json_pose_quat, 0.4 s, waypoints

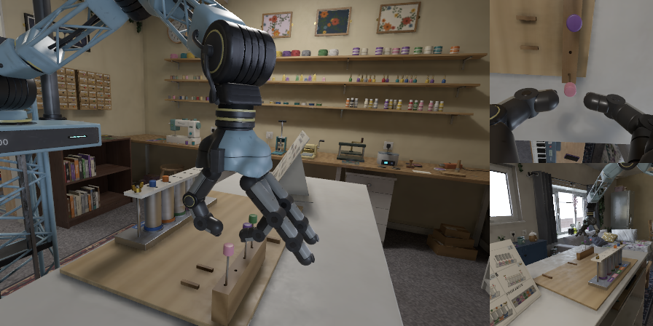R 858 -39 163, 0 1 -100, 100 9 0, 30, tips 0 -27 158, 30 124 157, 0 25 160, -30 124 157. Base. Camera 1042 -391 369, -42 88 -21, 90 44 5
{"arm": {"position": [0.858, -0.039, 0.163], "rotation": [0.001, -0.674, -0.738, -0.003], "gripper": 0.030, "thumb": [0.000, -0.027, 0.158], "index": [0.030, 0.124, 0.157], "middle": [0.000, 0.025, 0.160], "ring": [-0.030, 0.124, 0.157]}, "base": [0.000, 0.000, 0.000]}

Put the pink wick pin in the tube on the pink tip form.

{"arm": {"position": [0.857, -0.042, 0.137], "rotation": [0.000, -0.674, -0.738, -0.003], "gripper": 0.019, "thumb": [0.000, -0.021, 0.158], "index": [0.030, 0.124, 0.158], "middle": [0.000, 0.019, 0.160]}}
